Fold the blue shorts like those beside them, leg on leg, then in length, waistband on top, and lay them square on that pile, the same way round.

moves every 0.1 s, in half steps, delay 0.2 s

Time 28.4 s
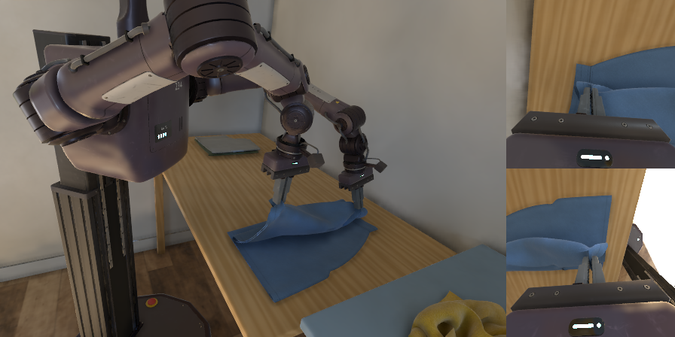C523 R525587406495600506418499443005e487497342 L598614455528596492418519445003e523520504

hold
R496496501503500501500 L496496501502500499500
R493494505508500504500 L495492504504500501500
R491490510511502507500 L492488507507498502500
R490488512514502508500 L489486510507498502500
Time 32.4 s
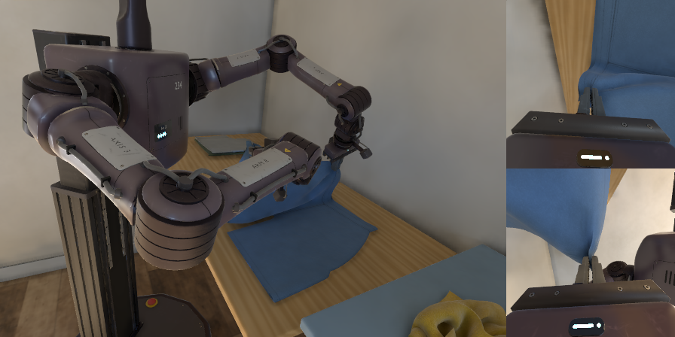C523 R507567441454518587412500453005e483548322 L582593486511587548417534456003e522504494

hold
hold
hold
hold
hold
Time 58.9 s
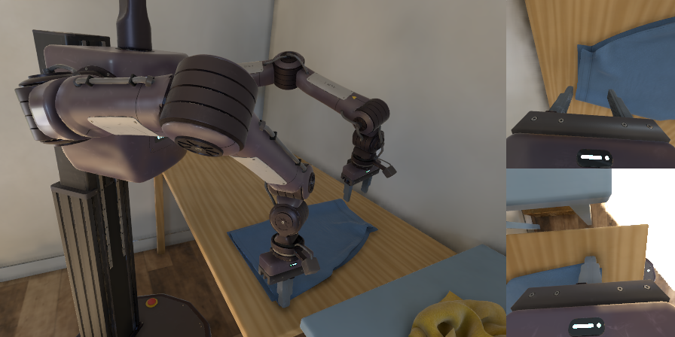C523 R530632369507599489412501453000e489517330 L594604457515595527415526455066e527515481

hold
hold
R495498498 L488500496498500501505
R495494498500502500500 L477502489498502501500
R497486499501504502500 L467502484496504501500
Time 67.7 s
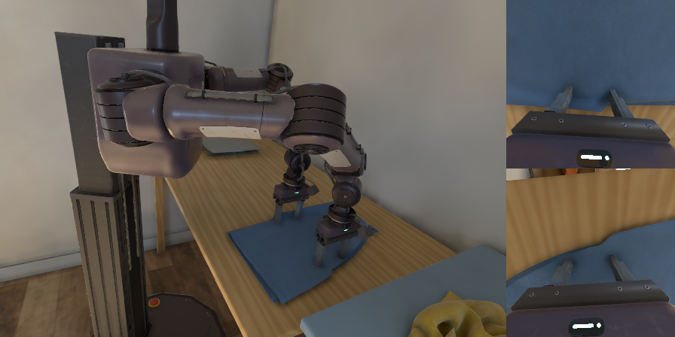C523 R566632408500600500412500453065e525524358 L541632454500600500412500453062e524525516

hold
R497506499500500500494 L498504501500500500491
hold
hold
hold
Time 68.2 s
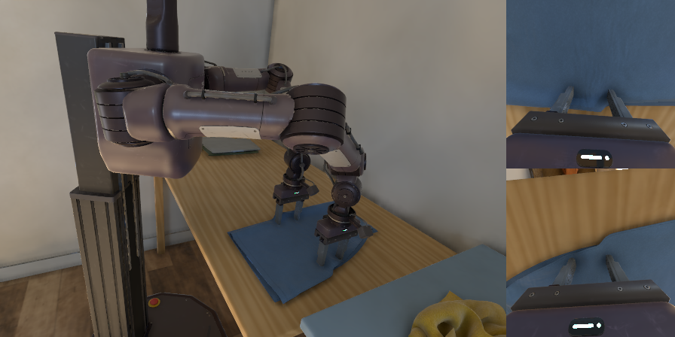C523 R566632408500600500412500453057e525524358 L541632454500600500412500453064e524525516

hold
hold
R497506497500500500492 L497504499500500500494
hold
hold
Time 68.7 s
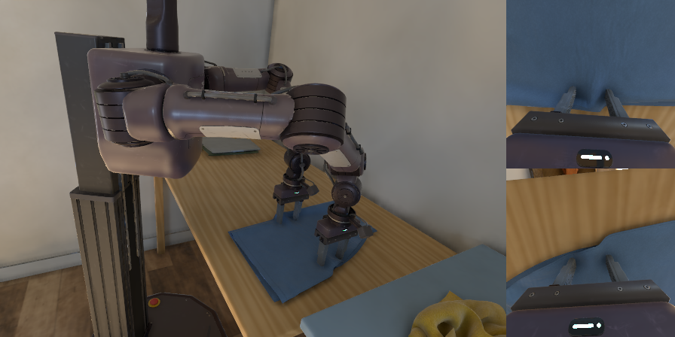C523 R566632408500600500412500453057e525524358 L541632454500600500412500453050e524525516

R497506499500500500504 L498506501
hold
L498504501
R497506499500500500493 L498504501501500502493
hold
hold
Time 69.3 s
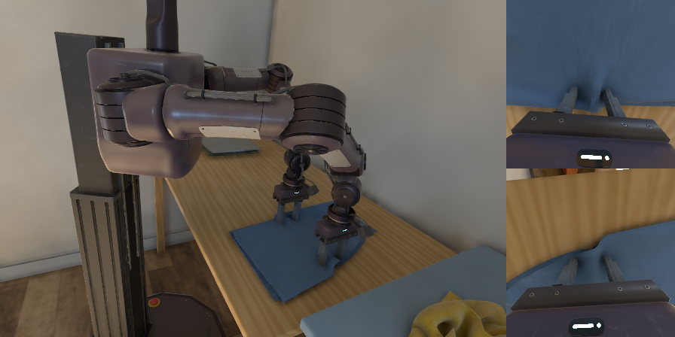C523 R566632408500600500412500453050e525524358 L541632454500600500412500453050e524525516

hold
hold
hold
R497508497500500500493 L497504499500500500492
hold
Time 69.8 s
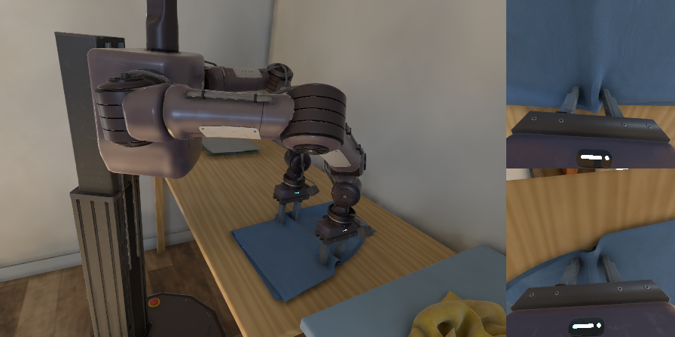C523 R566632408500600500412500453043e525524358 L542632454500600500412500453044e524525516

R497506499
hold
R497508499500500500493 L498506501500500500494
hold
hold
L498504501
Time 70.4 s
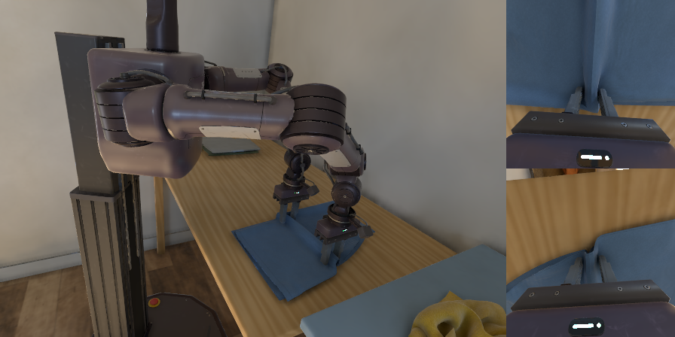C523 R566632408500600500412500453031e525524358 L542632454500600500412500453031e524525516

R497506497500500500493 L498504501500500500492
hold
R497508499
hold
R497508497500500500492 L498506501501500502492
hold
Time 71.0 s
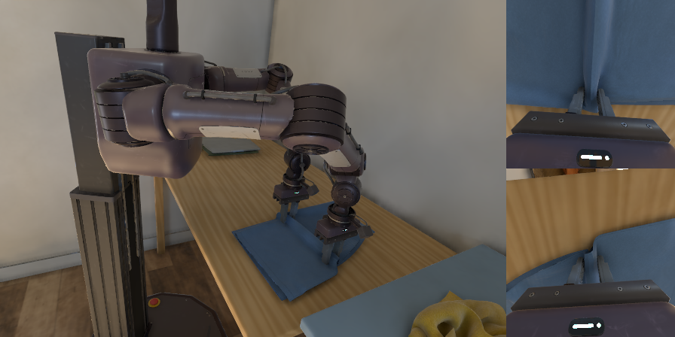C523 R566632408501600500412501453024e525524358 L541632454500600500412500453024e524525516

R497506497 L498504501
hold
R497508497499500503491 L498504501500500500491
R497508497499500503491 L498504501500500500491
R495508498498500501494 L501506502502500499494
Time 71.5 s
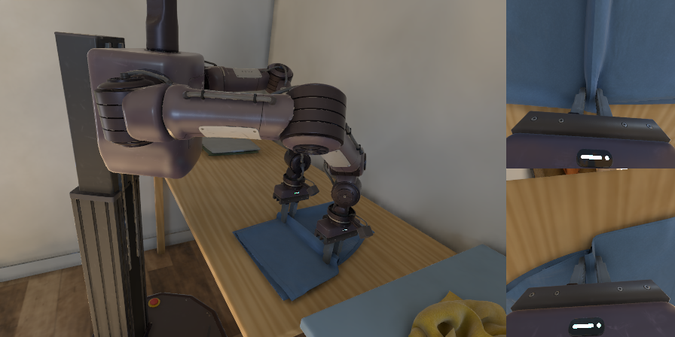C523 R566632408501600501412501453013e525524357 L541632454500600500412500453013e524525516

R495508498498500501494 L501506502502500499494
R495508498500500500494
hold
R495508498499500503494 L499504503500500500500
R495508498499500503494
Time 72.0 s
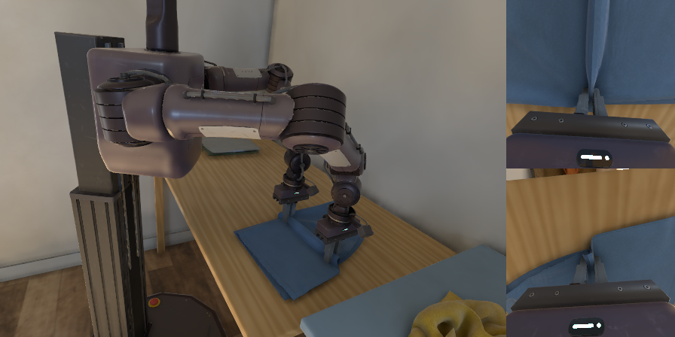C523 R566631408501600501412501453011e525524358 L541632454500600500411500453007e524525515

R495508498498500501494 L501506502
R495506498
hold
hold
hold
R497508497
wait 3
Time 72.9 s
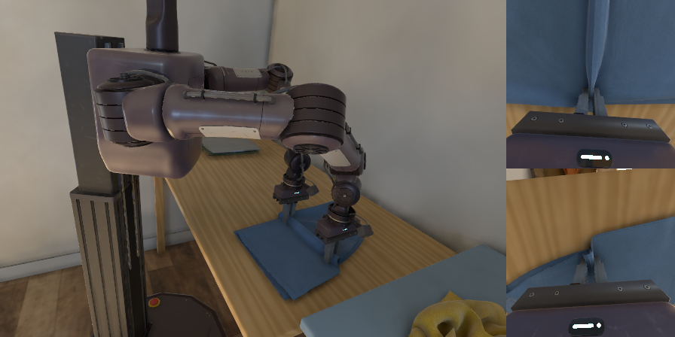C523 R566631408501600500412501453011e525524358 L541632454500600500411500454007e524525515

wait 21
R495500498 L499498503
R495492498 L499490503
R497478497 L499476503
R497464497 L498464501
R497458497 L496458499
R497456499 L498456501
R497456499501502502500 L498456501
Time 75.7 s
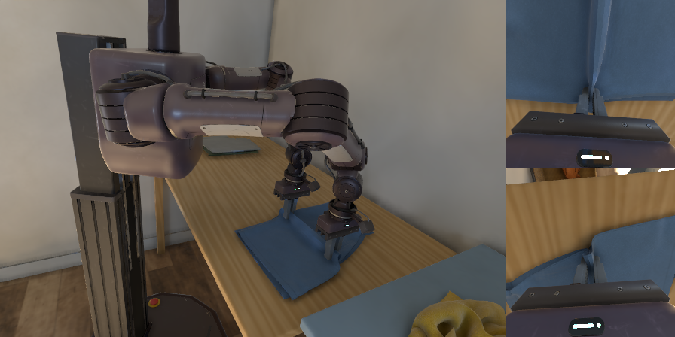C523 R566627408500600500412500453010e525521357 L542627454500600500411500453007e523523517

R499456498 L498456501
R499456498500500500500 L497456499
R497456499 L498456501
R497456497 L497456499
R497456499 L497456499e492464496
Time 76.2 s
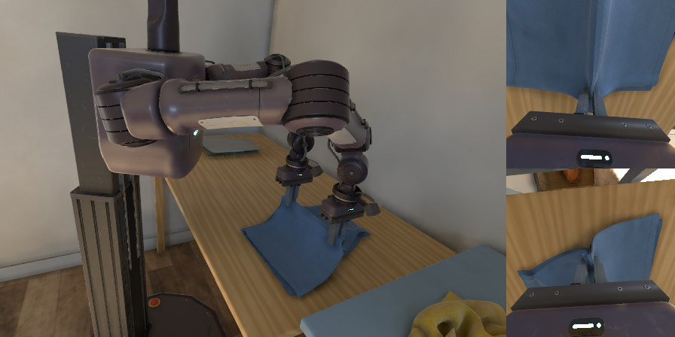C523 R566615408500600500411500454010e523515354 L542615454500600500412500453007e521517519

R499458498e496476506 L498458501e491454493
R497462499e496476506 L498462501e492464495
R497470499 L497470499
R497480497 L496480501
R499490498 L498488501
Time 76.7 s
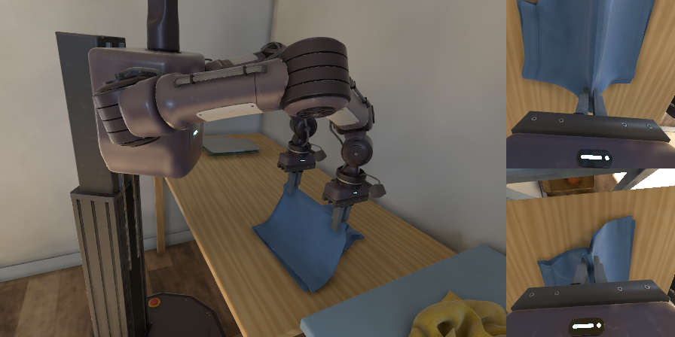C523 R566604408500600500411500453010e521509353 L542604454500600500412500453007e518508519

hold
hold
hold
hold
hold
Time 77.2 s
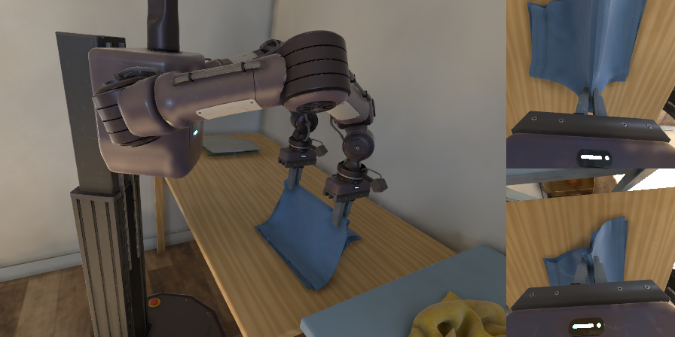C523 R566602408500600500411500454010e521507353 L542601454500600500412500453007e518507519

R497494499 L497494499
R497488499 L497488499
R499478498 L498480501e493480494
R497470499 L498472501e489468493
R497462499 L496462499e490470495
R497456497e491470510 L496456499e489474498
R497452499e486460514 L498450501e485468495
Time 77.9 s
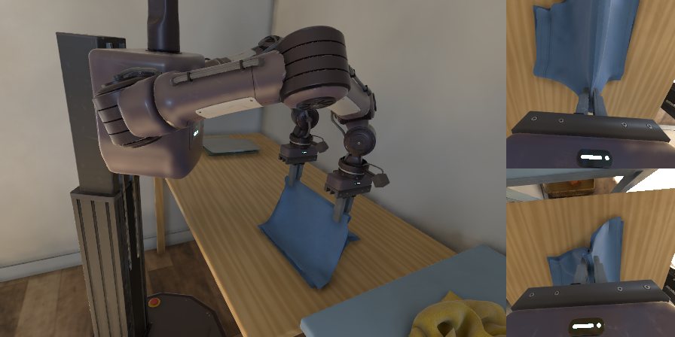C523 R566598408500600500411500454010e520506353 L542597454500600500411500453007e516502519

R497448499e488464513 L498448501e480460492
R497444499e488466513 L497444499e481462494
R499442498e483460517 L497442499e478462491
R503440501502498499500e480462516 L497440499502498499500e474456488
R506440504503494497500 L496440501502494499500e474462488
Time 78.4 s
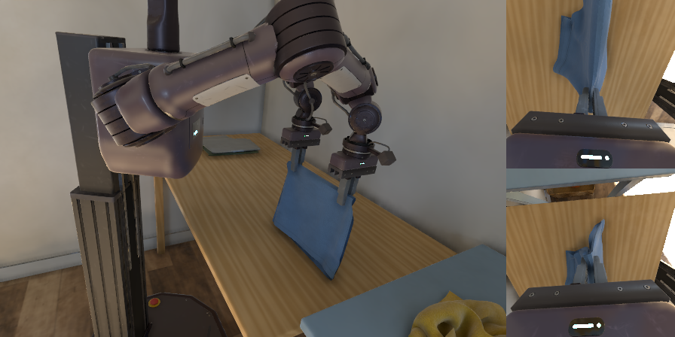C523 R566584408500600500411500454010e516496354 L542584454500600500412500453007e511493519

R513442506504490492500 L496442499503490497500e476464487
R519444510505488490500 L497446499503486497500e475462484
R524448514509486488500 L497450499503484497500e479466482
R526456518510482486500 L497454499505482496500e480468480
R529460521511480483500 L498460501505478496500e478468476
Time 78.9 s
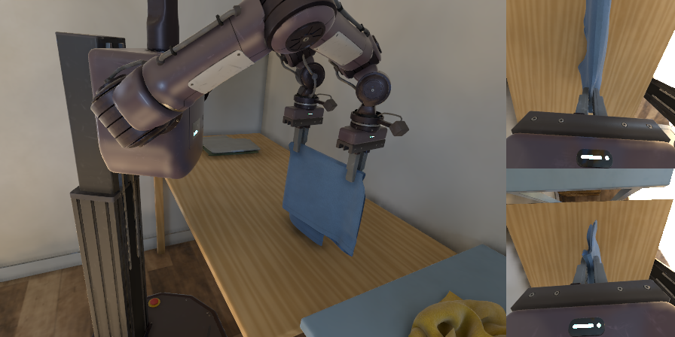C523 R569569410504600503415505448010e511487356 L541568454502600502415502447007e503482516

R532466524513478483500e501506491 L498466501505476496500e484474478
R531476527513478483500e507512489 L497474499506476493500e492484479
R529486528512478481500 L497484499506476493500e492484477
R528490530512478481500 L497492499507476495500e490482474
R526494531513478483500 L496496501505478496500e496486476
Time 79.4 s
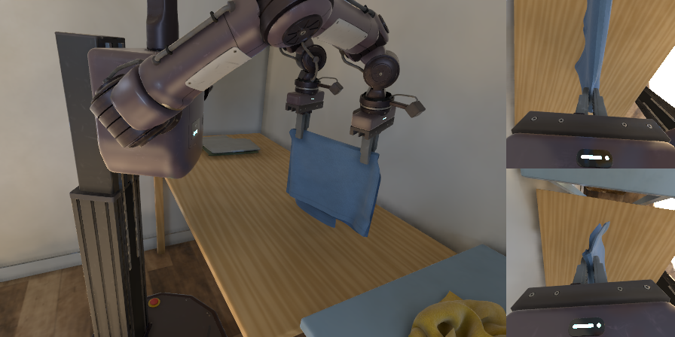C523 R577559416517597516428523434010e509486354 L542558454505600507428509431007e497475512

R522498530511480483500 L496498501505478496500
R519500529509482484500 L497498499504480494500
R515498524508484486500 L497498499505484496500
R510498522509486488500 L496498501503486497500
R507498514505490492500 L496498499501490497500
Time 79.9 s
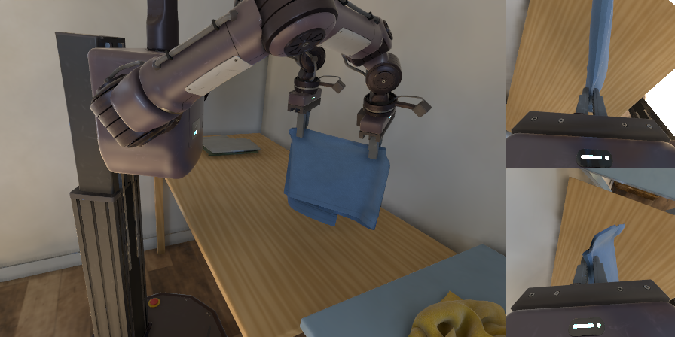C523 R585558424527591530448540425010e511489351 L542558454508599513445515418007e496471507

R503498509502494495500 L496498499502494499500
hold
hold
hold
hold
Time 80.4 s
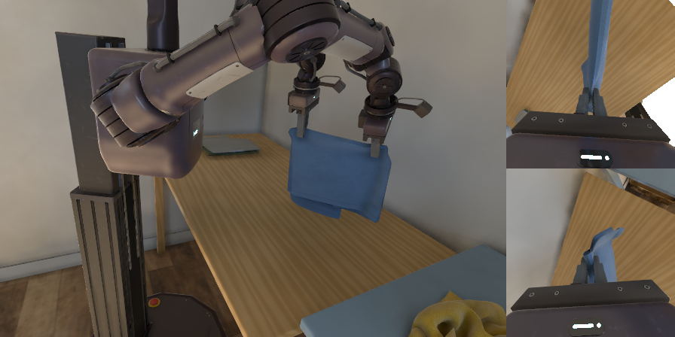C523 R587558428530588536457546423010e511491350 L542558454508598515452518414007e496471506

hold
hold
hold
hold
hold
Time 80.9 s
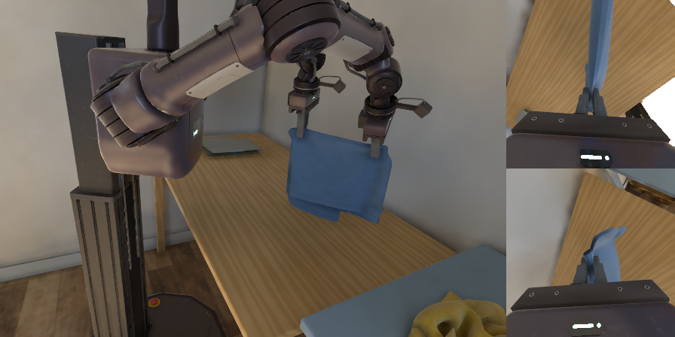C523 R587558428530588536457546423010e511491350 L542558454508598515452517414007e496471506

hold
hold
hold
hold
hold
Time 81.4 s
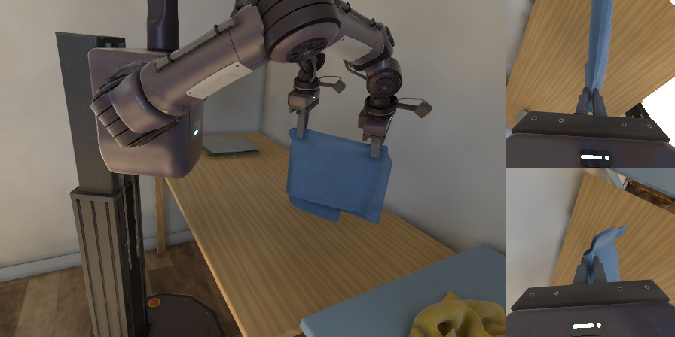C523 R587558428530588536457546423010e511491350 L542558454508598515451517414007e496471506

hold
hold
hold
hold
B500503505
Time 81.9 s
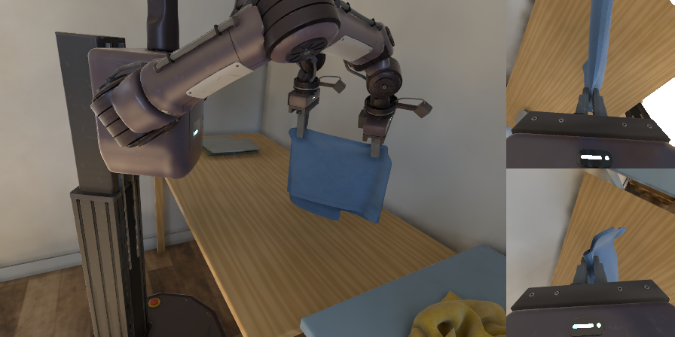C523 R587558428530588536457546423010e511491350 L542558454508598515452517414007e496471506

B500509513
B501516523
L497500510 B501522533
B501528542
B501534550
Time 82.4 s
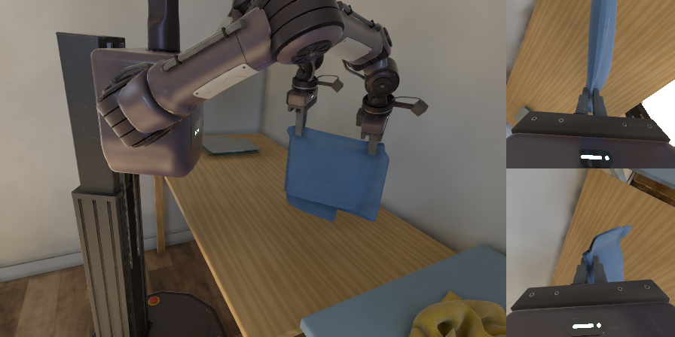C523 R587558436529588538460547421010e515491356 L541557460508598516455518413007e494471512

B501538556
B500542563
B500546569
B500549573
B500551576
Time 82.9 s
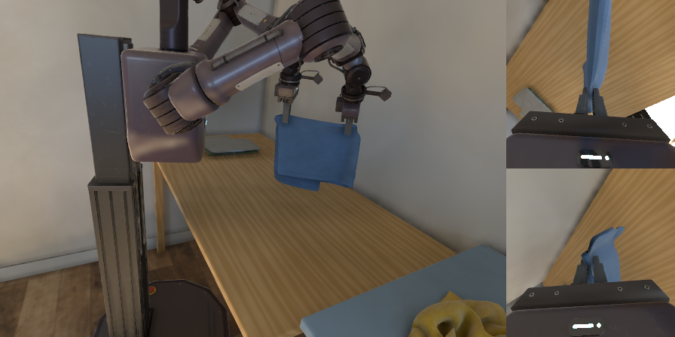C523 R583558486521588542476546415010e528491392 L533558500504598517473518405007e476471540

B499552578
B499554580
B499554580
B500552578
B500550576
